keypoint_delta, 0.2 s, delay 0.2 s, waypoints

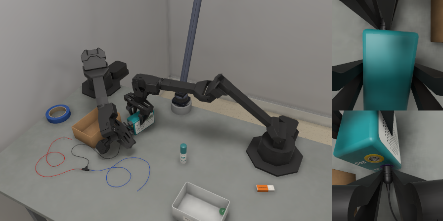R -188 878 876, 24 71 66, 65 39 -65, 11. L -152 852 925, -8 99 -9, -71 0 70, 48. Camera 903, -2 65 76, 100 3 0

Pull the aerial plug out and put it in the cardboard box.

R496499497503503496497499502 L497500496502500497496500503
